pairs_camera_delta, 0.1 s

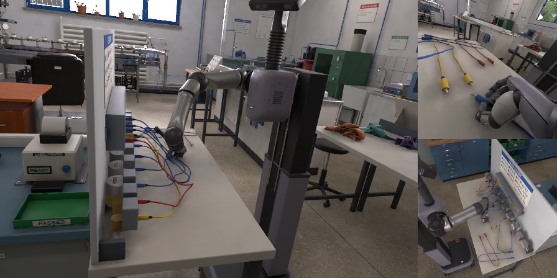R -162 77 1274, -48 65 59, 66 -19 73, 7, tips 14 26 90, 15 53 92, 5 37 62, -9 34 55. Base. Camera 1352, 10 -94 -32

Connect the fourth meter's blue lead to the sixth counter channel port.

position x=+0 y=+2 z=+1 rotation rx=+0.0 ry=-0.1 rz=+0.1 grip=-3 thumb thumb_x=+1 thumb_y=+1 thumb_z=+0 index index_x=+1 index_y=-5 index_z=+0 middle middle_x=+0 middle_y=+0 middle_z=+0 ring ring_x=+0 ring_y=+0 ring_z=+0 | base forward=+0 left=+0 turn_left=+0.0
